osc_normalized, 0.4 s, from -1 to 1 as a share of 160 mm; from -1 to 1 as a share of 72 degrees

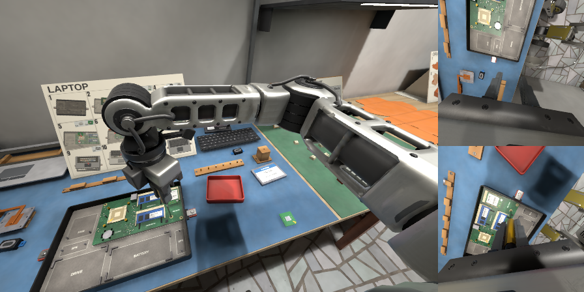R 361 34 110, 0 0 -100, -79 -61 0, 16. L 288 289 195, 0 0 -100, -100 -1 0, 37. Base. Head -17 39. Camera 122 -25 422, 74 -23 -63, -29 -96 0

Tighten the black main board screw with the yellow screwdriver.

[0.000, 0.000, 0.029, 0.000, 0.000, 0.411, 1.00, 0.000, 0.000, 0.000, 0.000, 0.000, 0.000, 0.34, 0.000, 0.000, 0.000, 0.000, 0.000]
